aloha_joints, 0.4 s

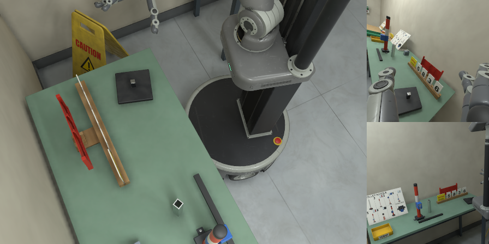R joints 56 35 5 119 28 115 -120, 485 -119 288, 48 88 -7, 85 -44 30, 152, tips 0 -93 176, 30 121 160, 0 90 178, -30 121 160. Torso joints 761. Base. Camera 492 738 1310, -10 -39 -92, -98 20 2
[0.970, 0.608, 0.089, 2.070, 0.492, 2.010, -2.099, 1.00, 0.000, -0.093, 0.176, 0.030, 0.121, 0.160, 0.000, 0.090, 0.178, -0.030, 0.121, 0.160, 0.761, 0.000, 0.000, 0.000]

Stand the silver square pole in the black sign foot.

[0.965, 0.609, 0.088, 2.072, 0.500, 2.006, -2.097, 1.00, 0.000, -0.092, 0.176, 0.030, 0.124, 0.157, 0.000, 0.089, 0.178, -0.030, 0.124, 0.157, 0.761, 0.009, 0.000, 0.000]
